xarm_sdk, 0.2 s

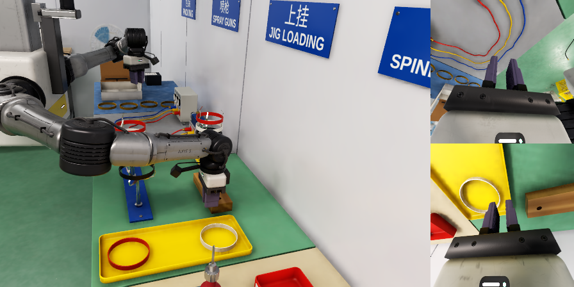R 579 -361 95, -1 0 -100, -14 99 0, 16. L 340 260 289, 0 -1 -100, -77 -64 0, 20. Camera 447 -1135 623, 16 90 -41, 99 -15 6
right.set_servo_cartesian([579.3, -361.5, 95.4, 179.8, -0.4, -172.0])
right.set_gripper_position(142)
left.set_servo_cartesian([340.2, 260.2, 289.3, 179.8, -0.3, -50.1])
left.set_gripper_position(184)

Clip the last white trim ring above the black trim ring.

right.set_servo_cartesian([589.8, -371.0, 65.7, 180.2, -0.2, -170.2])
left.set_servo_cartesian([340.3, 260.1, 289.0, 179.8, -0.4, -50.1])
